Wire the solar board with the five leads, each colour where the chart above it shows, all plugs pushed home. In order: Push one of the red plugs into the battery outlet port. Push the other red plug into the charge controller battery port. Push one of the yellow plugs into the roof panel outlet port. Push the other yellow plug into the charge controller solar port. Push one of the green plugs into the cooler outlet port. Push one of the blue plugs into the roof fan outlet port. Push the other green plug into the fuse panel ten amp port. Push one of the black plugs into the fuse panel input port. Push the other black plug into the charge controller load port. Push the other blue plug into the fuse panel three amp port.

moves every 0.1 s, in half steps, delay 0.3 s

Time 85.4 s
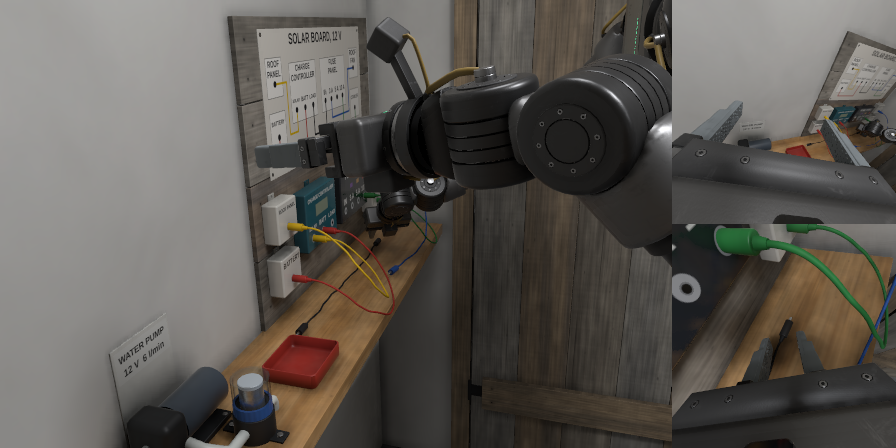C518 R523630615486567573598500519035e606571577 L491529400432515571572501569110e577561327

hold
hold
R499510510
R498520520
R496530530500502500500
R495532534
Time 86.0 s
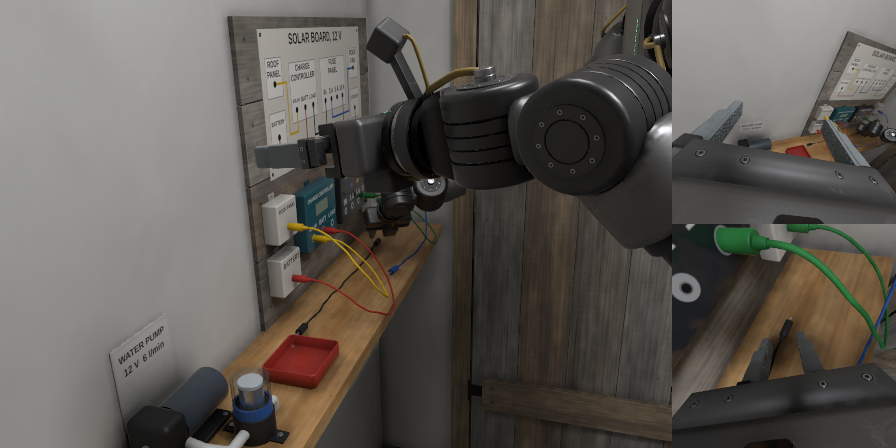C518 R523630615485567573598500520035e606571578 L491529400432515571572501569110e577561327

R493530534
R494522525
R496514518
R499510510
R498506506
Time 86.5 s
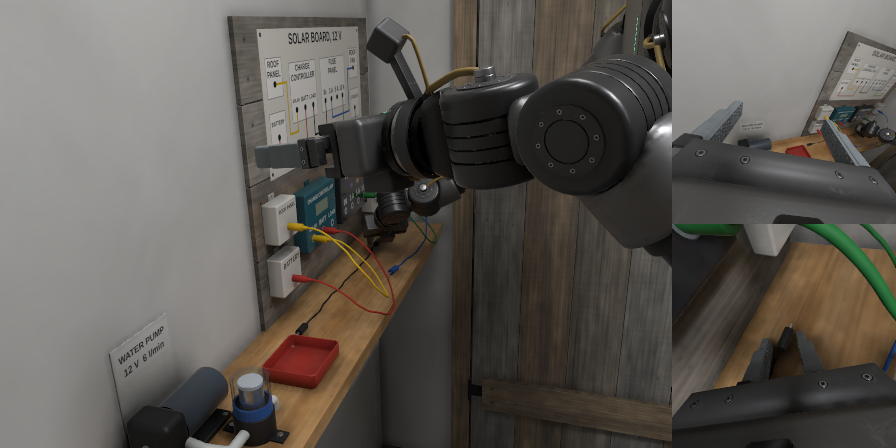C518 R522637622486567573598500519035e602571575 L491529400432515571572501569110e577561327

hold
hold
hold
R501504503500500500465
hold
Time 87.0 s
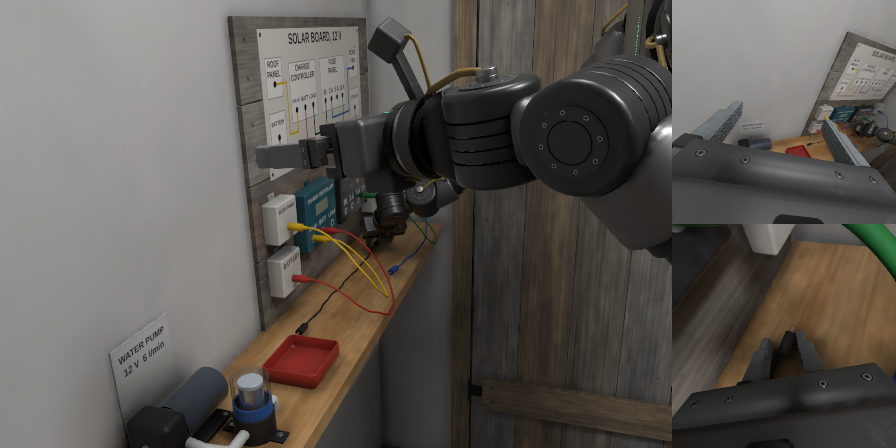C518 R522639624486567573598500519035e600571573 L491529399432515571572501569110e577561327

hold
hold
hold
hold
R500500500
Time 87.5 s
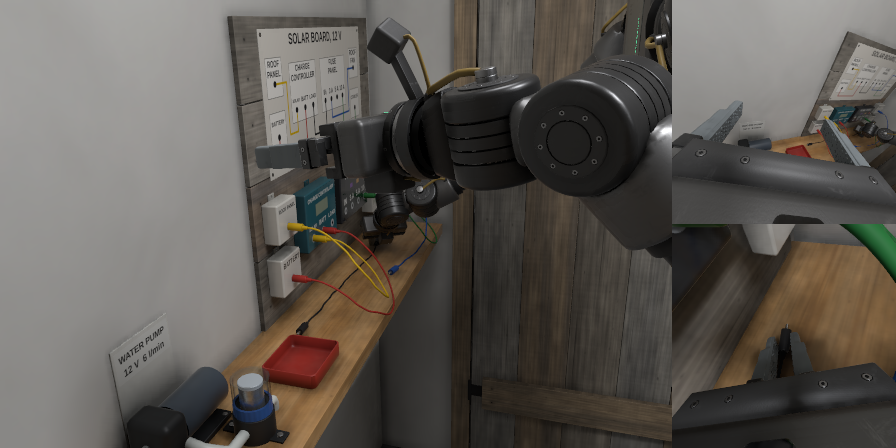C518 R522639624486567573598500519014e600571573 L491529399432515571572501569110e577561327

R500492494
R499472483500498500500
R498442474500496500500
R497414470500494500500
R497394472500494500500
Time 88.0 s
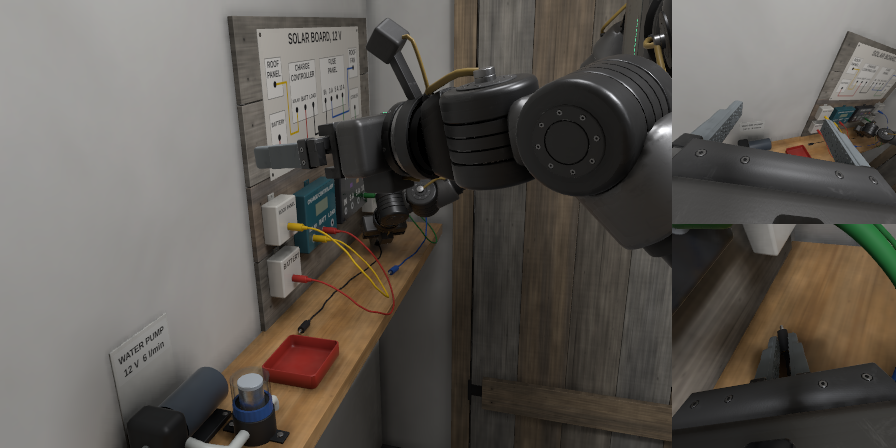C518 R522638623486567573598500519014e600571574 L491529400432515571572501569110e577561327

R497384476499492502500
R496380480501492503500
R497380484502490501500
R498378487502490501500
R500376494500490500500
